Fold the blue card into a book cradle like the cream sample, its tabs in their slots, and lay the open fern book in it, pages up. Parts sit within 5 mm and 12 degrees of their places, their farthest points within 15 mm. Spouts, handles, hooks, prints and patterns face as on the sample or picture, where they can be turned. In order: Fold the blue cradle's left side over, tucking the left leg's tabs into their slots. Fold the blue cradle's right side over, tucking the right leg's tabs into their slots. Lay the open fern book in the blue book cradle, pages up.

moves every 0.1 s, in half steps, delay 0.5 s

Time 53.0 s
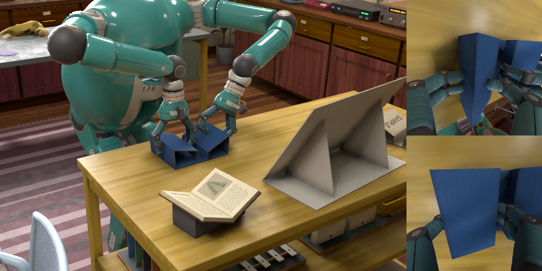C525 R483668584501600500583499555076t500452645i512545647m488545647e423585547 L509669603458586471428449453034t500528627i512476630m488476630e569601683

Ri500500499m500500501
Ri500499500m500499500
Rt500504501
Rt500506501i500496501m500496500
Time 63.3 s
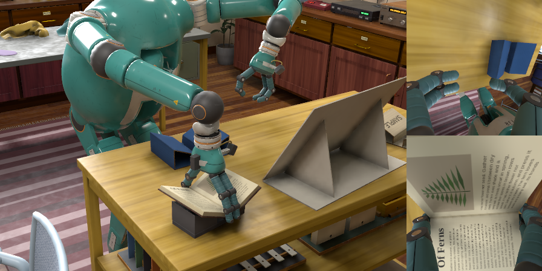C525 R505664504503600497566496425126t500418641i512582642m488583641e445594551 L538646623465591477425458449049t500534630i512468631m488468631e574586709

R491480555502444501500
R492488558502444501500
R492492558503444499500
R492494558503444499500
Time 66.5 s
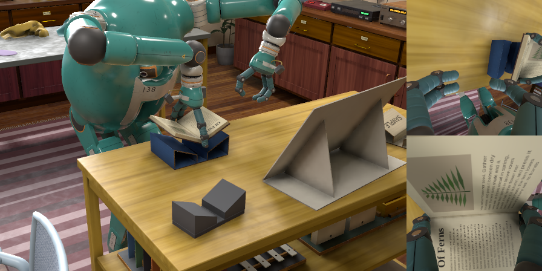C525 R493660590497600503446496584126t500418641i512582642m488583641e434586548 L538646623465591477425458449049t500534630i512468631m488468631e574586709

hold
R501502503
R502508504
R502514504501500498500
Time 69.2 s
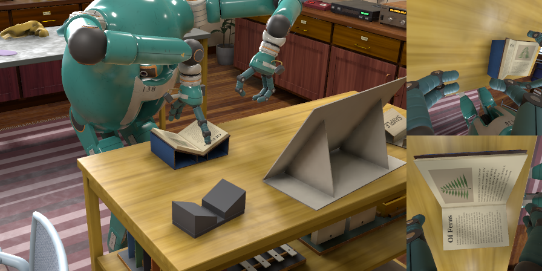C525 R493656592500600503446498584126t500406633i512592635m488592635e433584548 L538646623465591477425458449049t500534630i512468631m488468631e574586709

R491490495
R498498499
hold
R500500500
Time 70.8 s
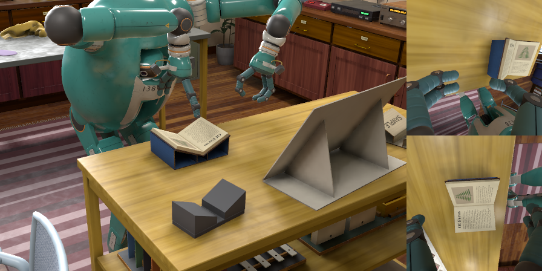C525 R486636587500600503446497584126t500406633i512592634m488592634e421574549 L538646623465591477425458449049t500534630i512468631m488468631e574586709

done
